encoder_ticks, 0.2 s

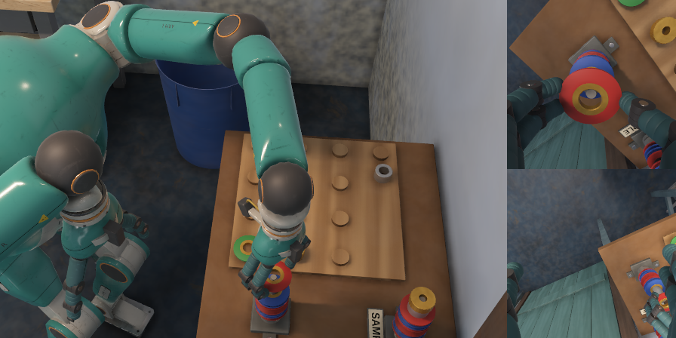R joints 154 80 -83 110 129 -105 -22, 393 -194 299, 0 0 -100, 0 100 0, 126, tips 0 -75 146, 12 74 147, -12 74 147. L joints 142 32 -98 61 -59 88 124, 575 -26 162, -2 -2 -100, 36 93 -2, 49, tips 0 34 145, 12 -33 147, -12 -32 147. Torso joints 358. Base. Camera 768 -486 1089, -28 54 -79, 88 47 1
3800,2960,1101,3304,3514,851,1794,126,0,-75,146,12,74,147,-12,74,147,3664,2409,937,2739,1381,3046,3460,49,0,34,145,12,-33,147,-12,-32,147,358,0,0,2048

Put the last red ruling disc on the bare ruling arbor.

3800,2960,1101,3303,3513,851,1794,126,0,-75,146,12,74,147,-12,74,147,3654,2409,936,2743,1380,3037,3466,35,0,21,142,12,-22,144,-12,-22,145,358,0,0,2048
